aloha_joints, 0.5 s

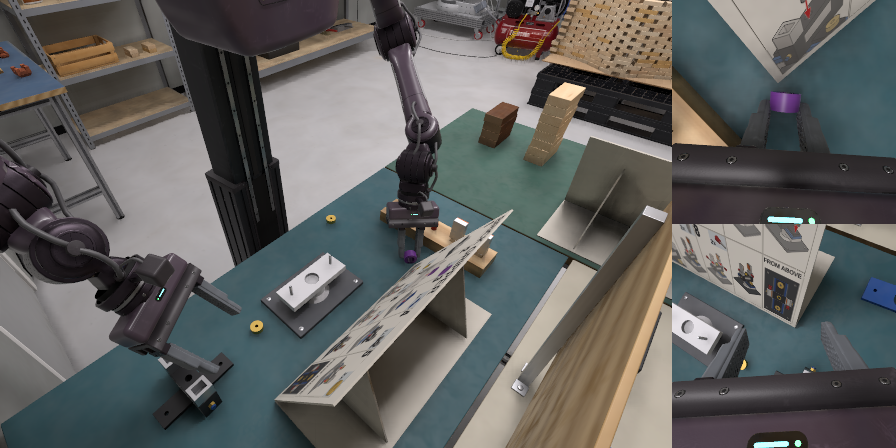R joints -38 113 -47 119 33 3 -103, 290 -376 1009, 49 35 -80, 47 -88 -9, 75. L joints 3 32 -50 88 -27 -41 -151, 352 84 818, 20 -25 -95, -77 -63 0, 27. Torso joints 946. Base. Camera 578 -476 1455, -46 57 -68, 79 61 -2
[0.061, 0.551, -0.879, 1.537, -0.473, -0.724, -2.629, 0.24, -0.663, 1.972, -0.823, 2.076, 0.567, 0.044, -1.797, 0.68, 0.946, 0.000, 0.000, 0.000]

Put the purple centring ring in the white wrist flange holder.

[0.030, 0.520, -0.732, 1.603, -0.700, -0.804, -2.455, 0.00, -0.635, 1.917, -0.765, 2.042, 0.466, -0.044, -1.620, 0.68, 0.946, 0.000, 0.000, 0.000]
